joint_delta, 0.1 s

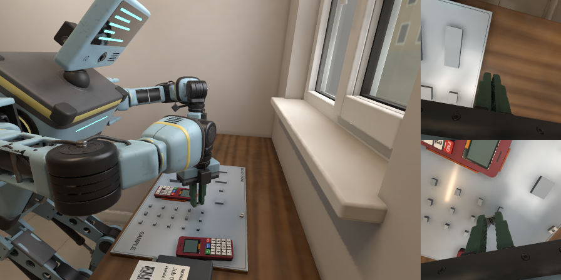R joints 128 26 -93 96 -87 88 -57, 532 -94 57, 0 0 -100, 80 60 0, 14. L joints 123 57 -76 117 95 -101 59, 463 271 114, 0 0 -100, 2 100 0, 3. Torso joints 281. Base. Camera 613 -682 460, -8 94 -34, 99 10 4

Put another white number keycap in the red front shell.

R496471511590501506389495 L500500500500500500500504 B500500500
